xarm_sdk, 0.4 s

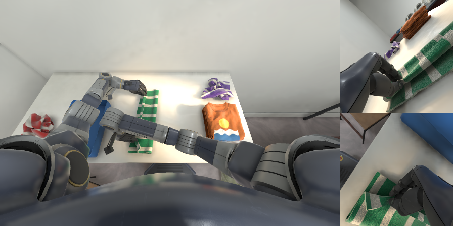R 255 200 34, -4 -52 -85, 7 85 -52, 0, tips 15 31 124, 21 47 125, 4 46 124, -13 47 122, -27 49 109. L 563 172 35, 8 -53 -85, 14 85 -51, 0, tips 16 -40 125, 21 -54 126, 5 -50 127, -13 -47 122, -28 -49 109. Base. Head 0 62. Camera 98 2 645, 47 0 -88, 0 -100 0
right.set_servo_cartesian([255.5, 199.8, 34.3, -148.7, 0.2, 175.5])
right.set_gripper_position(2)
right.move_thumb(14.5, 31.1, 123.7)
right.move_index(20.7, 47.2, 124.5)
right.move_middle(4.4, 45.5, 124.4)
right.move_ring(-12.6, 47.1, 121.9)
right.move_little(-27.2, 49.4, 109.5)
left.set_servo_cartesian([562.7, 172.0, 34.5, -148.8, 8.1, 175.5])
left.set_gripper_position(0)
left.move_thumb(16.1, -39.6, 124.7)
left.move_index(21.1, -53.9, 126.5)
left.move_middle(5.4, -50.3, 126.6)
left.move_ring(-12.7, -46.7, 122.0)
left.move_little(-27.6, -48.9, 109.5)
base.move(0.0, 0.0, 0.0)
head.move(-0.1, 61.9)

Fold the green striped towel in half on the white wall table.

right.set_servo_cartesian([255.5, 208.5, 29.8, -146.6, 0.2, 175.5])
right.set_gripper_position(0)
right.move_thumb(19.5, 67.2, 106.6)
right.move_index(18.6, 27.4, 113.9)
right.move_middle(5.1, 36.7, 119.1)
right.move_ring(-12.6, 47.8, 121.8)
left.set_servo_cartesian([563.2, 178.4, 30.4, -147.9, 8.1, 175.6])
left.move_thumb(20.0, -78.1, 103.7)
left.move_index(19.3, -30.2, 114.8)
left.move_middle(4.9, -36.6, 118.8)
left.move_ring(-12.7, -47.1, 122.0)
left.move_little(-27.7, -49.4, 109.5)
base.move(-0.1, -0.1, 0.0)
